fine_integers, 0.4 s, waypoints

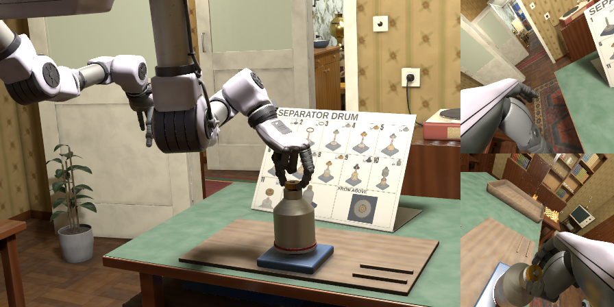R 313 -385 191, -1 0 -100, -46 -89 0, 29, tips 15 23 124, 22 67 125, 5 67 126, -12 43 56, -28 40 50. L 635 25 224, 0 0 -100, -100 0 0, 96, tips 15 12 123, 26 -105 124, 5 -106 125, -16 -106 122, -40 -102 103. Base. Camera -1055 -567 575, 95 22 -22, 21 -98 -6
31301,-38528,19059,30491,-7423,-81,2942,1455,2260,12434,2224,6676,12521,500,6729,12558,-1181,4319,5565,-2773,4003,5041,63513,2524,22358,-22240,22188,1,9600,1503,1197,12309,2592,-10542,12444,500,-10619,12530,-1612,-10633,12168,-3972,-10202,10318,0,0,0

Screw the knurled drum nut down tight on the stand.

31295,-38529,19256,30446,-7598,-34,4288,1484,1600,12441,2330,7694,12526,500,7551,12558,-1181,4169,6015,-2773,3903,5391,63509,2530,22357,-22240,22188,2,9600,1500,1197,12309,2592,-10542,12444,500,-10618,12530,-1612,-10633,12168,-3972,-10201,10319,-2,-5,1
